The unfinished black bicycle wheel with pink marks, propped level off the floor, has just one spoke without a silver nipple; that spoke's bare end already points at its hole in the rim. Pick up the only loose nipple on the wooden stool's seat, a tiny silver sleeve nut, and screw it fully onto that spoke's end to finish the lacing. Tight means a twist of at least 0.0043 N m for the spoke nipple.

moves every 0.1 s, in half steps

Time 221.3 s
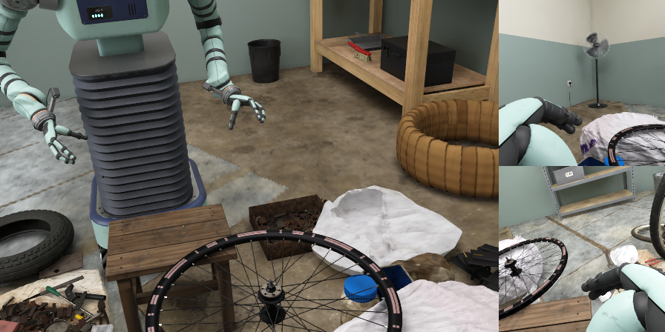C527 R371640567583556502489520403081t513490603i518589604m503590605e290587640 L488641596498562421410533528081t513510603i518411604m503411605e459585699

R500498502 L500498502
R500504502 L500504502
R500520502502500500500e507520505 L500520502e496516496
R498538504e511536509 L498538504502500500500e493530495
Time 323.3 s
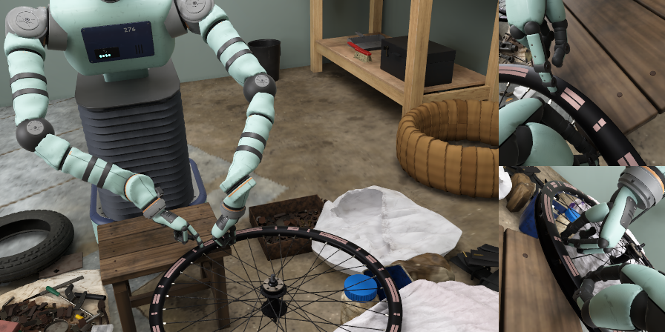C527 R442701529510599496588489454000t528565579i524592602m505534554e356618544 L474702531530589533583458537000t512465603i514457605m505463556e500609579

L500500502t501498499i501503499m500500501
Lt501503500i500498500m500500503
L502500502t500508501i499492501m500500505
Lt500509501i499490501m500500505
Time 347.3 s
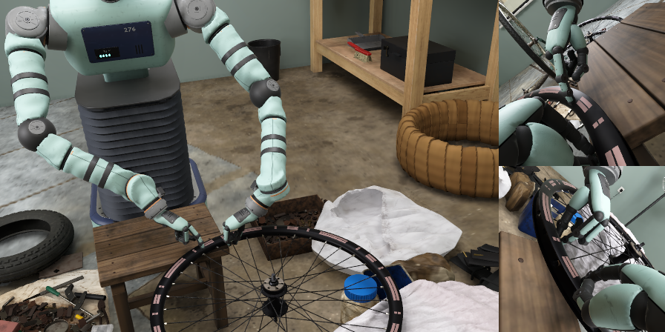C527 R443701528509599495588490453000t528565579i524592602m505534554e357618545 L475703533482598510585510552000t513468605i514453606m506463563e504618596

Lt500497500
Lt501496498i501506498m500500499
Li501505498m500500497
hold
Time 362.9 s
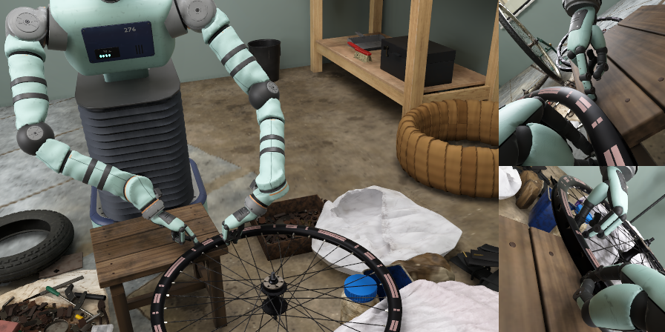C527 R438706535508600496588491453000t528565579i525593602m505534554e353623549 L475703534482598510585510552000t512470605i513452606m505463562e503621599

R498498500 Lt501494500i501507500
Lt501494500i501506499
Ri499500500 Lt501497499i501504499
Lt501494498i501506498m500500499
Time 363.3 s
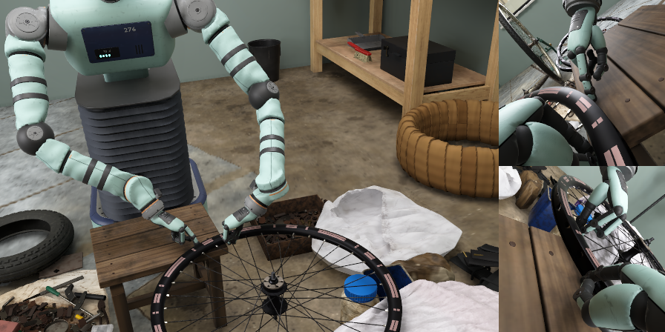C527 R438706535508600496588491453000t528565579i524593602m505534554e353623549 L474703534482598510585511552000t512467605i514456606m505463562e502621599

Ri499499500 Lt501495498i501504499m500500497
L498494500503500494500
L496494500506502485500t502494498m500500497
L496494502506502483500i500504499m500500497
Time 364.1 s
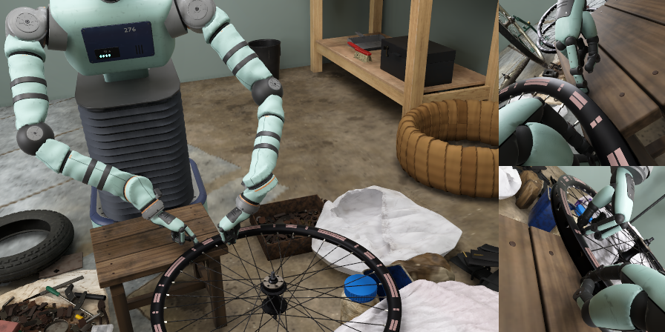C527 R438706535508600496588491453000t528565579i524592602m505534554e353623549 L474703534501599517586490550000t512466604i514456606m505463556e505617596

L496496500506502483500
L496494500506502483500
L496494500506502483500m500500499
L496496500506502483500t502493498
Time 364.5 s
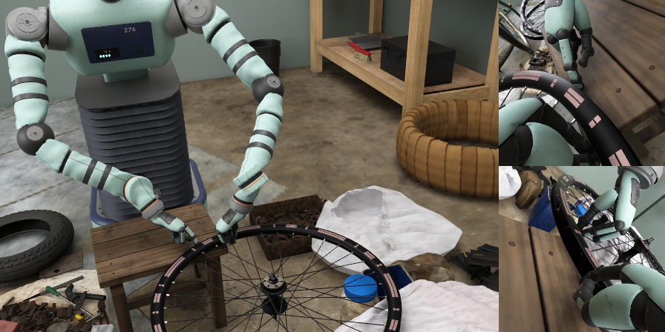C527 R438706535508600496588491453000t528565579i524591602m505534554e353623549 L474703534514597522585477548000t512466604i514457606m505463555e506614592

L496494500504502483500t502495498i501505498
Ri500501500 L496494500504502481500t502496499i501504499
L496496500504502481500t502495498i501505498
L496496500502504482500t502497499i501504498m500500501
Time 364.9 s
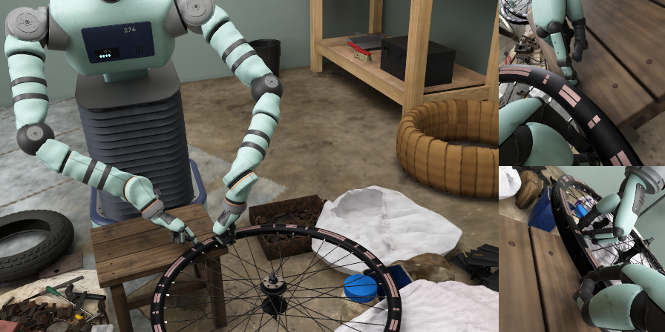C527 R438706535508600496588491453000t528565579i524591602m505534554e353623549 L474703534528593524581464546000t512466604i514457606m505463555e505613589

L496494500502504482500t502496498i501505498
Ri500502500 L496496502502504482500t502495498
L494496503500504482500t501497499i500504499
Ri500502499 L494496503500504482500t501496499i500505498
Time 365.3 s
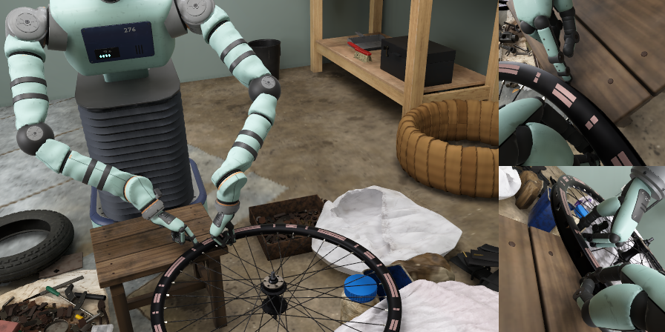C527 R438706535508600496588491453000t528565579i524591603m505534554e353623549 L474703534541588524577453543000t513466604i514456606m505463556e503612586

Ri500504498 L494496501502504482500t501495499i500506498
L496496500502506482500t502494498m500500499
Ri500502499 L496496502502504484500t502493498i501507498
L496496502501502490500t502492497i502508497m500499498
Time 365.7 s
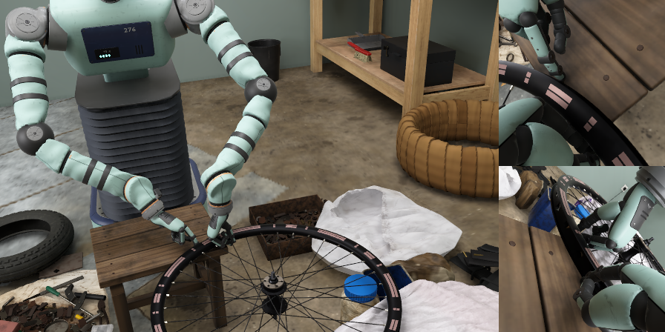C527 R438706535508600496588491453000t528565579i524592602m505534554e353623549 L474703534552582523572443540000t513465604i514456606m505463555e500613583

Ri500502499 Li502509496
Lt502491497i502510496m500499498
hold
Lt501494498i500507498
Ri500503499 Lt500498499i500502499m500500501
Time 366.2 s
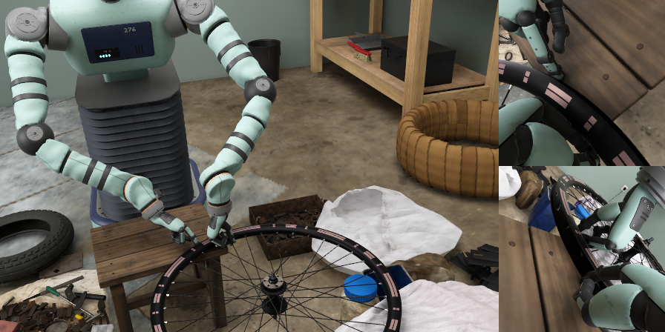C527 R438706535508600496588491453000t528565579i524592602m505534554e353623549 L474703534553581523571442540000t513465604i515457606m505462553e500613583

Lt500501500i500500499
Lt500501500i500499500
Lt500501500i500496501
Ri499503499 Lt500502500i500496500
Lt501505500i500492499m500501501
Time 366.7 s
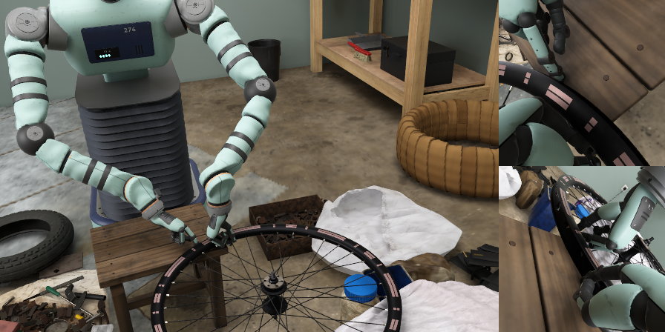C527 R438706535508600496588491453000t528565579i524592602m505534554e353623549 L474703534553582523571442540000t512468604i514455606m505462554e500613583

Lt500505500i499491498m500501504
Lt500504500i499490497m500500505
Li499490498m500500503
Li498491500m500500502
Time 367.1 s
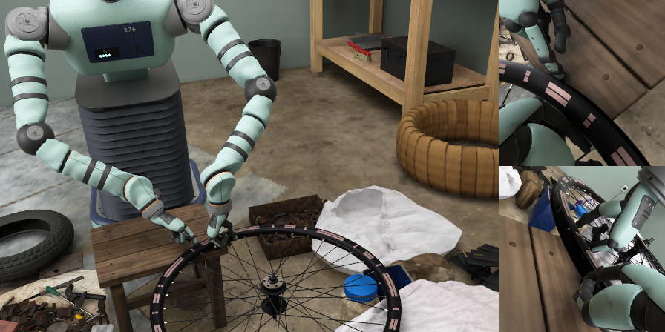C527 R438706535508600496588491453000t528565579i524592602m505534554e353623549 L474703534553582523571443540005t513473604i513448603m505463558e500612583

Ri500504498 L494498503m500500502
Li499494502
Li499495502m500500502
Li499495502
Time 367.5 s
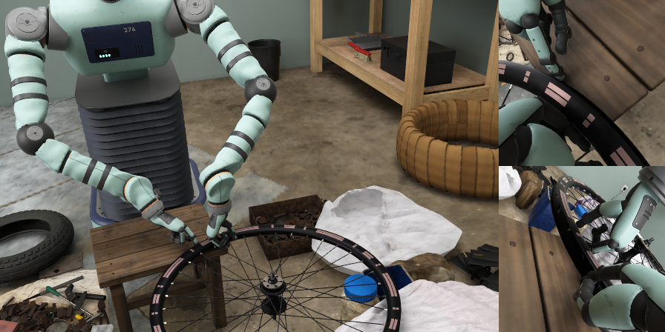C527 R438706535508600496588491453000t528565579i524592602m505534554e353623549 L474702534553582523571443540005t513473604i513447603m505463560e500612583

Ri501504498 Li499495502
Li499495503m500500501
Lm500500501
Li499495502
Ri500504499 Li499495502m500500501
Lm500500502
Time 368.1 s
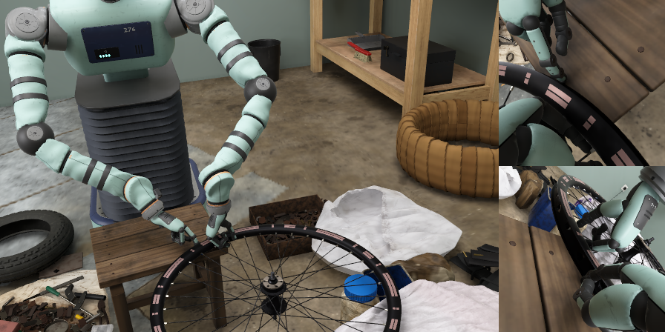C527 R438706535508600496588491453000t528565579i524593601m505534554e353623549 L473702534553582523571443540005t513473604i513448605m505463561e500612583

Ri500503499 L500498502499498508500
Ri500503499 L502498502500496518500
L502498502498496520500
L500496502498496518500
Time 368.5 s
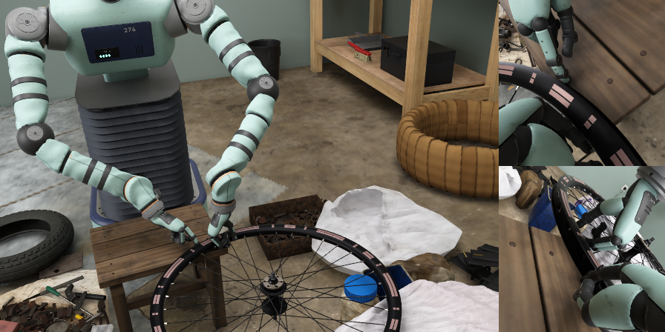C527 R438706535508600496588491453000t528565579i524593602m505534554e353623549 L474702534544587524576450542004t513473604i513448606m505463563e502612585

L498496500499498512500i499494500m500500499
Ri500502499
L498498502i499495500
Ri500501500
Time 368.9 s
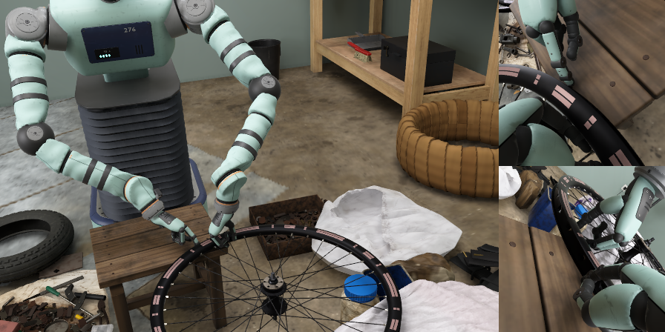C527 R438706535508600496588491453000t528565579i524593602m505534554e353623549 L473702534538589524578455543005t512473604i513447605m505463562e503612586

hold
hold
L496498502496502496500
Ri500502499 L494498503489506495500t500499500i499498500
Ri500501499 L494498503485510494500t500496500i500504500
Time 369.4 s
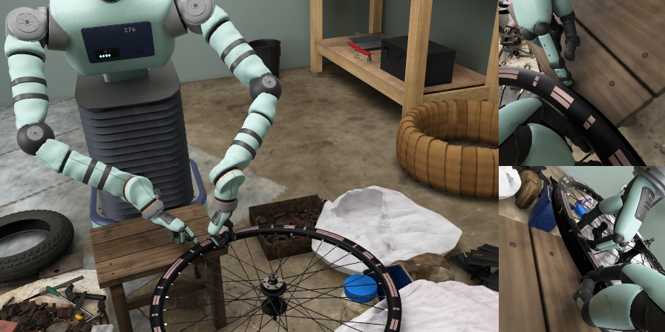C527 R438706535508600496588491453000t528565579i524593602m505534554e353623549 L473702533541589518578455543004t512472604i513448605m505463562e504612586

Ri500502499 L494498503485510494500
Ri500501500 L496498504489508495500t500496500i500504500
L498498504496504498500t500496500i501505500
Lt500496500i501505500
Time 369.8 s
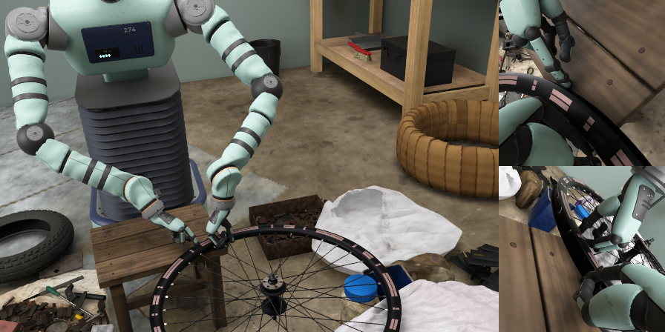C527 R438706535508600496588491453000t528565579i524593602m505534554e353623549 L473702533544589511579456543000t513468604i513452606m505463562e505613588

Ri500502499 L500498504t500496500i501506500
Lt500496500i501506499
Lt501497499i501505498
Lt501494497i501508496m500500497
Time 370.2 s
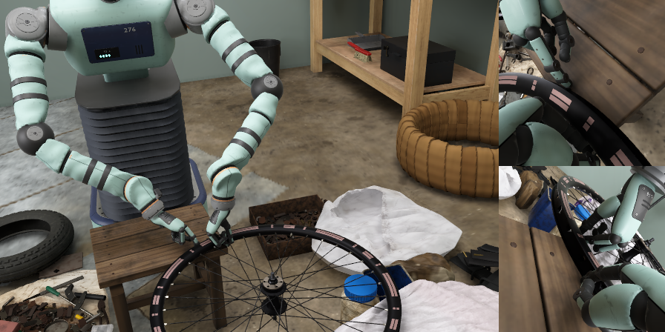C527 R438706535508600496588491453000t528565579i524593602m505534554e353623549 L473702533544589511579456543000t512466605i514454606m505463562e505613588

Ri500501499 Lt502492496i502509496
Lt501492497
Lm500500497
hold
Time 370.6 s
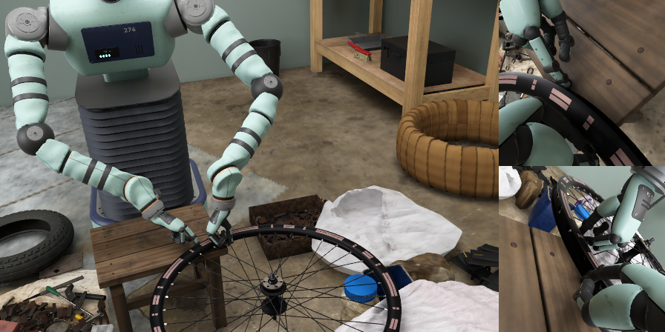C527 R438706535508600496588491453000t528565579i525592602m505534554e353623549 L473703533544589511579456543000t512465604i514455605m505463558e505613588

Ri499501500 L498498504m500500497
Lm500500497
L497498506501502494500
L497498506501504490500
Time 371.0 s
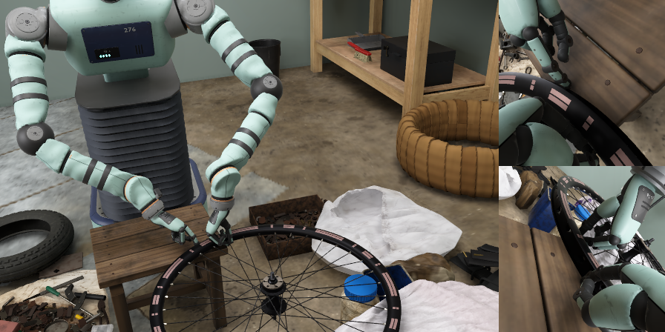C527 R438706535508600496588491453000t528565579i524592602m505534554e353623549 L473703533546588511578454542000t512464604i514455605m505463555e504613588

L497498506499504488500m500500498
L497498506498504486500
L496500504500506486500
L496500504500506486500
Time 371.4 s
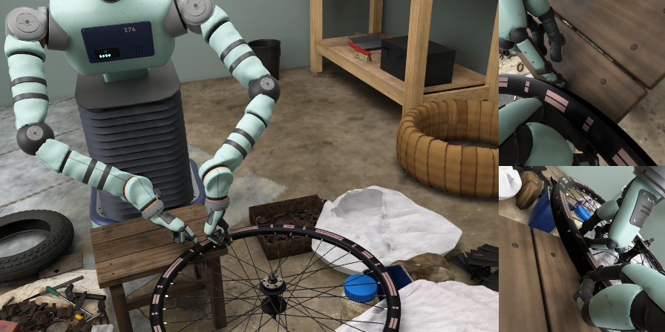C527 R438706535508600496588491453000t528565579i525591602m505534554e353623549 L472702533554583508575447540000t512464604i514455605m506463553e503613587

Ri499503499 L499500506500504486500
L499502506500504486500
Ri498503499 L499502506500506484500t503495498i501507497m500499499
L499502506500506486500t501498499i500504499m500499500
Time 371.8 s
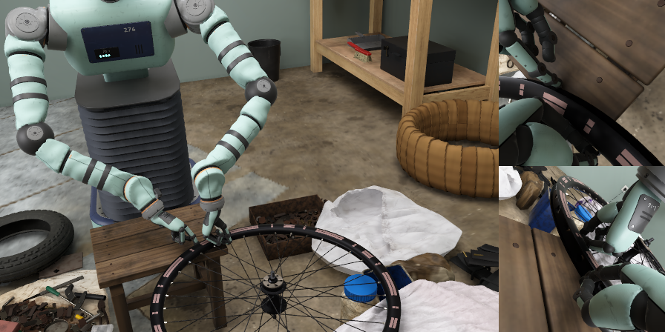C527 R438706535508600496588491453000t528565579i525591602m505534554e353623549 L472702533563577506571440537000t512464603i515458604m506462553e500614585

Ri498504499 L501502506501504490500i500503499m500500501
Ri498504498 Lm500500502
Lt502495499
Ri497504498 Lm500500502
hold
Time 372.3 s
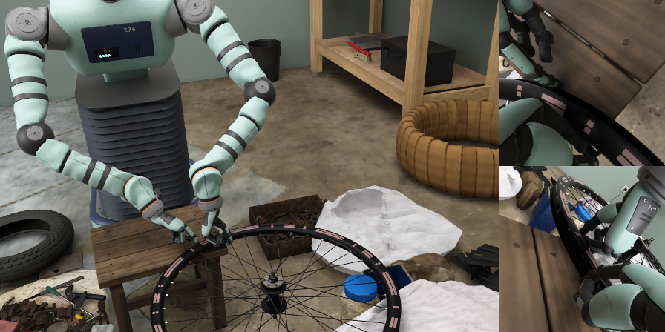C527 R438706535508600496588491454000t528565579i525591602m505534554e353623549 L472702533565576506569438537000t511466604i514458605m506463555e500614585

L502500504505494506500t502497499i500501499m500501502
L504498502510488517500t502502500i499496500m500501504
L504496502512484521500t502507501i499492501m500500505
L504494502513482523500t501508500i499490501m500500505
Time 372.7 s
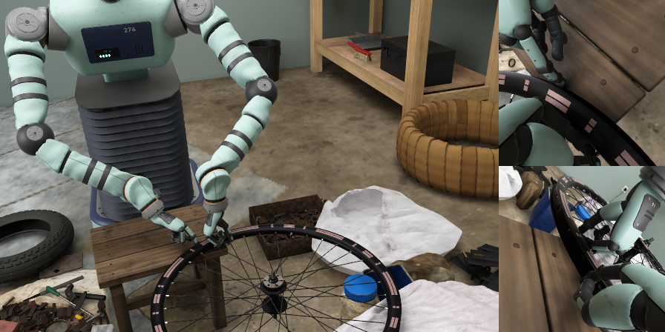C527 R438706535508600496588491454000t528565579i524591602m505534554e353623549 L472702534554583517573444539000t513469604i514454605m506463560e501614585

L506494499513482523500i499491501m500501503
L504494498513482523500t500503500i499492501m500500502
L504496498513482523500
L504498498511482523500
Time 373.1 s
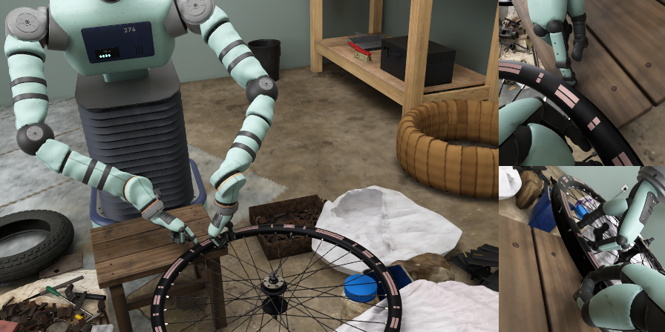C527 R438706535508600496588491453000t528565579i523592602m505534554e353623549 L473702533535588532576454545006t513473604i513446606m506463563e501613585

L502498500508488515500i500501500
Ri500503500 L500496502503496506500
Ri501502500 L500496502i500502500
Ri501502499
Ri501502499
